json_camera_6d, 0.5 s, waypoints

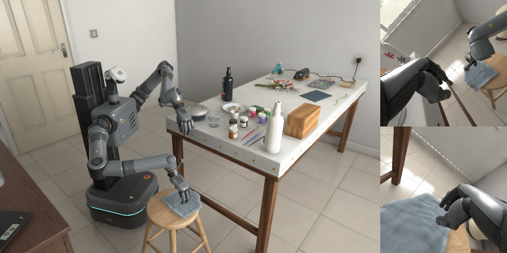R -32 381 1355, 2 90 44, 65 32 -69, 24, tips 17 26 124, 25 67 124, 6 67 125, -14 68 121. L -37 28 1445, 3 89 45, -61 -34 72, 25, tips 17 -26 124, 25 -68 124, 6 -67 125, -14 -68 121. Camera 1458, -2 -90 -45
{"right": {"position": [-0.032, 0.381, 1.355], "rotation": [0.759, -0.301, 0.577, 0.650, 0.322, -0.688], "gripper": 0.024, "thumb": [0.017, 0.026, 0.124], "index": [0.025, 0.067, 0.124], "middle": [0.006, 0.067, 0.125], "ring": [-0.014, 0.068, 0.121]}, "left": {"position": [-0.037, 0.028, 1.445], "rotation": [-0.793, 0.295, -0.533, -0.608, -0.339, 0.718], "gripper": 0.025, "thumb": [0.017, -0.026, 0.124], "index": [0.025, -0.068, 0.124], "middle": [0.006, -0.067, 0.125], "ring": [-0.014, -0.068, 0.121]}}

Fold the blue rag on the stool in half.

{"right": {"position": [-0.026, 0.420, 1.376], "rotation": [0.765, -0.302, 0.569, 0.644, 0.319, -0.696], "gripper": 0.024, "thumb": [0.017, 0.026, 0.124], "index": [0.025, 0.067, 0.124], "middle": [0.006, 0.067, 0.125], "ring": [-0.015, 0.068, 0.121]}, "left": {"position": [-0.036, 0.029, 1.445], "rotation": [-0.793, 0.295, -0.532, -0.608, -0.339, 0.718], "gripper": 0.025, "thumb": [0.017, -0.026, 0.124], "index": [0.025, -0.068, 0.124], "middle": [0.006, -0.067, 0.125], "ring": [-0.015, -0.068, 0.121]}}
